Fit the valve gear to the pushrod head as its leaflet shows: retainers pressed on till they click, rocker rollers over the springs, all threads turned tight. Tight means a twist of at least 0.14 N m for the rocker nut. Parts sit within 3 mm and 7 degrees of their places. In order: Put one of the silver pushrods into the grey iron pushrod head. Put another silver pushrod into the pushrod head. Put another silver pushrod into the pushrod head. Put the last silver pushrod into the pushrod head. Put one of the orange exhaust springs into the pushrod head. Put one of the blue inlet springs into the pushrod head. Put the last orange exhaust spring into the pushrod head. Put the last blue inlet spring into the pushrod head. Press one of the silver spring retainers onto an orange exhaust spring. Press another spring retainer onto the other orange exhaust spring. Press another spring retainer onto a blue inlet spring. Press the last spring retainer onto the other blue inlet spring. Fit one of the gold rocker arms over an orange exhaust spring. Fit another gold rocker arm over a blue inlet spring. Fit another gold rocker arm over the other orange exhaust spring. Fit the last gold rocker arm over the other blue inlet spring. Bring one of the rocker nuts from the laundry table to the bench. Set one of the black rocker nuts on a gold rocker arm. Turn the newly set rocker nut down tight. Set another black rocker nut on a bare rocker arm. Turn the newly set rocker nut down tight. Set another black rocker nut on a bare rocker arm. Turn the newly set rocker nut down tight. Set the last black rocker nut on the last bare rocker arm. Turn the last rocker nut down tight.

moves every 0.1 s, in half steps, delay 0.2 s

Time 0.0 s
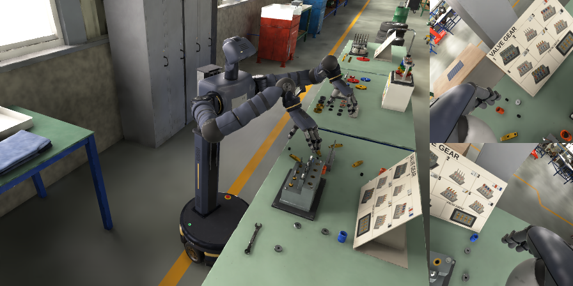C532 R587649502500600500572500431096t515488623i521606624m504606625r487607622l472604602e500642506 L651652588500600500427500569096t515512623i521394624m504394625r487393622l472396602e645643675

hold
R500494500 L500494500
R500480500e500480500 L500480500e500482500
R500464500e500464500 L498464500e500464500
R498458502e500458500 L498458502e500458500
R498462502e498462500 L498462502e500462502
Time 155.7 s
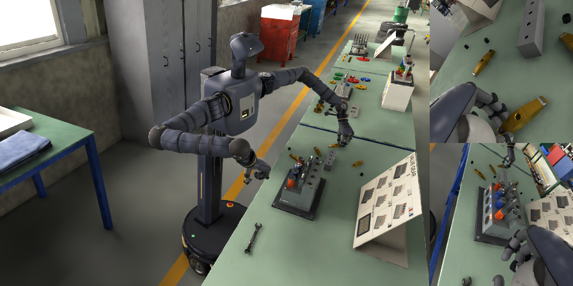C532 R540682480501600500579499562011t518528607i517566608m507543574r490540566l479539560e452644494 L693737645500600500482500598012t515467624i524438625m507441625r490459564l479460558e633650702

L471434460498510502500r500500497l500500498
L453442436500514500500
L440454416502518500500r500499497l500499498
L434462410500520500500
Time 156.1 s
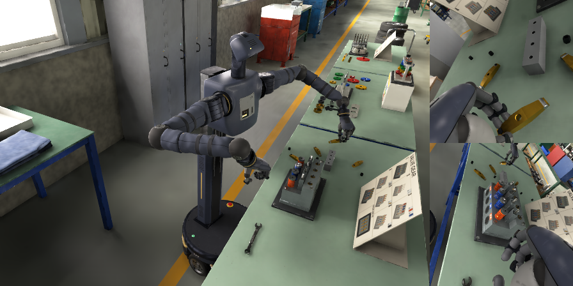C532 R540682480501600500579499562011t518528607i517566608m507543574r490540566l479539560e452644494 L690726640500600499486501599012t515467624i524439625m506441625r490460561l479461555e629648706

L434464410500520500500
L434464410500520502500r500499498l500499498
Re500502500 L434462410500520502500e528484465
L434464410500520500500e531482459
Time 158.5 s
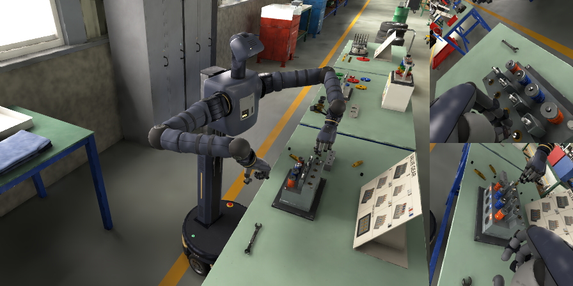C532 R540682480501600500579499562011t518528607i517566608m507543574r490540566l479539560e452643494 L624692550500600500553500585000t515457624i523449625m506450625r490459563l479461557e649632647

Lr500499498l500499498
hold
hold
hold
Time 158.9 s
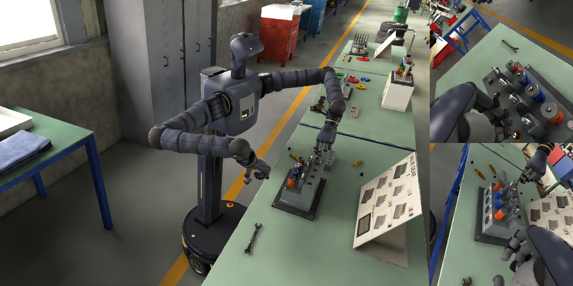C532 R540682480501600500579499562011t518528607i517566608m507543574r490540566l479539560e452643494 L624692550500600500553500585000t515457624i524448625m506449625r490459561l479460555e649632647

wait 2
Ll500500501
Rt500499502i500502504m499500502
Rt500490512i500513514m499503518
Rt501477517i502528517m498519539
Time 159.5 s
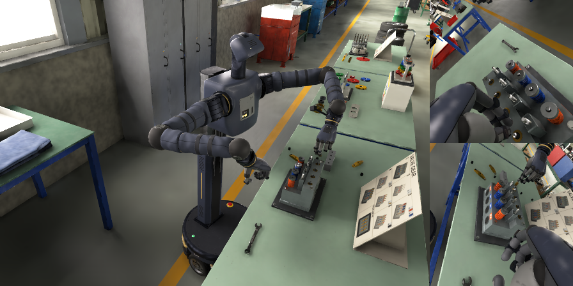C532 R540682480501600500579499562011t518528607i517566608m507543574r490540566l479539560e452643494 L624692550500600500553500585000t515457624i524448625m506449625r491459560l479460554e650632647

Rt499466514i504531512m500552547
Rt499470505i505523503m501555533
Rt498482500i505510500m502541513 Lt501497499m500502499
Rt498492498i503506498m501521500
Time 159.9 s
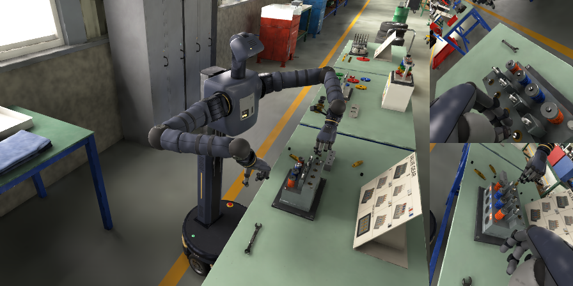C532 R540682480501600500579499562055t518507624i519593626m504560613r490540566l479539560e452643494 L624692550500600500553500585000t515457624i524448625m506449625r490459560l479460555e650632647

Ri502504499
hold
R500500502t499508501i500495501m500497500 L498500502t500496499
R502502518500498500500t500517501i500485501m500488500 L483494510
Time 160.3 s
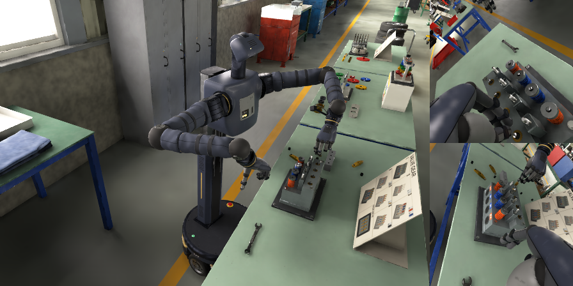C532 R540682480501600500579499562096t516488623i524605624m506605625r490540566l479539560e452643494 L624692550500600500553500585000t515458624i524448625m506449625r490459560l479460555e650632647

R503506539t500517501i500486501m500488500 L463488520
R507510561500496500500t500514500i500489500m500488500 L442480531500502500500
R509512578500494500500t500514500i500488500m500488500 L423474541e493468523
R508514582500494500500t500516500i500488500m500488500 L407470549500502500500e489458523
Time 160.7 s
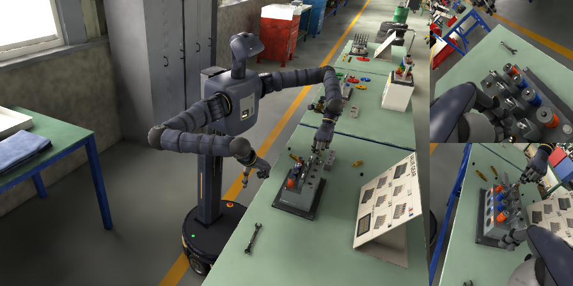C532 R541682484500600500578499562077t515502624i524593625m506596625r490540566l479539560e451644494 L620691552500600500553500585000t515457624i524448625m506449625r490459560l479460555e649630648

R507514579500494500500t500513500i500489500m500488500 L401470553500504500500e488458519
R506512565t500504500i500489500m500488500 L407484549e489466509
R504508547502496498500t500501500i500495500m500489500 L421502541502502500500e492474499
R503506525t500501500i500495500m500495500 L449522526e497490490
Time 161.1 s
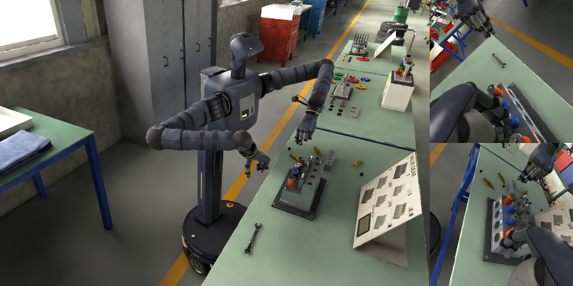C532 R542685502500600500575500566046t515519624i524580626m506582625r490540566l479539560e449645495 L601684562500600499555500584000t515457624i524448625m506449625r490459560l479460555e647622653

Rt500502500m500497500 L479534510e501504488
R502500500500500500500t500504499i500496499m500498499r500500499 L494526503
Rt500501500i500499500m500499500r499500500
Rt500505499i500496499m500497499r500500499
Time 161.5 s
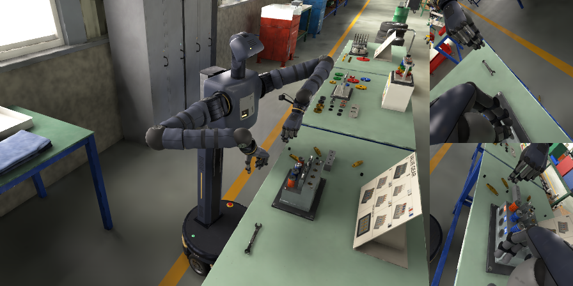C532 R543687508501600501574499567036t515521624i524572626m506573625r490540566l479539560e449645496 L589688569500600500555500583000t515457624i524448625m506449625r490459560l479460555e646619652

Rt500499501i500501501m500500501r500501500 L500500500
Ri500501500
B493500504
B480500510
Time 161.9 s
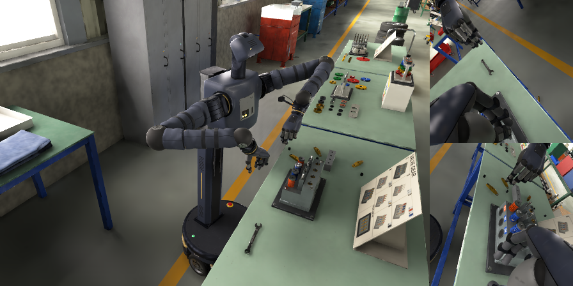C532 R543687508501600500574499567030t515524624i524569625m506570625r490540566l479539560e449645496 L588689569500600500555500583000t515457624i524448625m506449625r490459560l479460555e646620651

B466499518
B454499525
B446499528
B443499529
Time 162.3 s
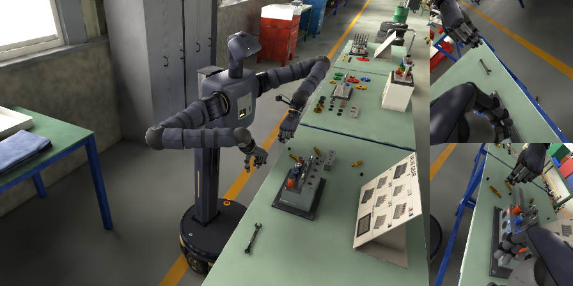C532 R540687515500600501571499570034t515522625i524571625m506571626r490541566l479539560e445645501 L583690578500600501552499585000t515457624i524448625m506449625r490459560l479460555e634620666

R500500498 L500500500 B446498529
B452499526
B462499518
R502502496 L502502496 B475500512
